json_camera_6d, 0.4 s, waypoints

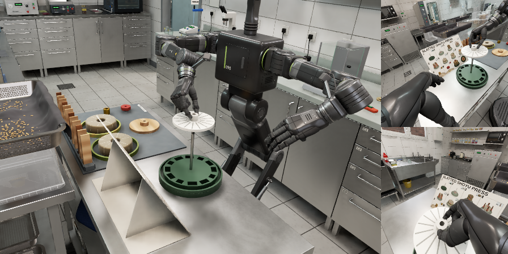R 10 -48 1132, 37 93 8, -59 30 -75, 12, tips 15 29 124, 15 67 125, 6 45 63, -10 43 56, -22 42 51. L 288 38 953, -15 62 77, 97 -6 24, 96, tips 15 12 123, 21 -106 124, 4 -106 125, -13 -107 122, -28 -104 102. Base. Camera 741, 5 -89 -45
{"right": {"position": [0.010, -0.048, 1.132], "rotation": [0.720, -0.228, -0.656, -0.589, 0.299, -0.751], "gripper": 0.012, "thumb": [0.015, 0.029, 0.124], "index": [0.015, 0.067, 0.125], "middle": [0.006, 0.045, 0.063], "ring": [-0.010, 0.043, 0.056], "little": [-0.022, 0.042, 0.051]}, "left": {"position": [0.288, 0.038, 0.953], "rotation": [-0.194, -0.781, 0.593, 0.970, -0.062, 0.236], "gripper": 0.096, "thumb": [0.015, 0.012, 0.123], "index": [0.021, -0.106, 0.124], "middle": [0.004, -0.106, 0.125], "ring": [-0.013, -0.107, 0.122], "little": [-0.028, -0.104, 0.102]}, "base": [0.000, 0.000, 0.000]}

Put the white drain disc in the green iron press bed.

{"right": {"position": [0.002, 0.087, 1.200], "rotation": [0.720, -0.228, -0.655, -0.589, 0.299, -0.751], "gripper": 0.000, "thumb": [0.019, 0.049, 0.118], "index": [0.018, 0.046, 0.118], "middle": [0.006, 0.045, 0.062], "ring": [-0.010, 0.043, 0.055], "little": [-0.022, 0.042, 0.051]}, "left": {"position": [0.288, 0.038, 0.953], "rotation": [-0.194, -0.781, 0.593, 0.970, -0.062, 0.235], "gripper": 0.096, "thumb": [0.015, 0.012, 0.123], "index": [0.021, -0.106, 0.124], "middle": [0.004, -0.106, 0.125], "ring": [-0.013, -0.107, 0.122], "little": [-0.028, -0.104, 0.102]}, "base": [0.000, 0.000, 0.000]}
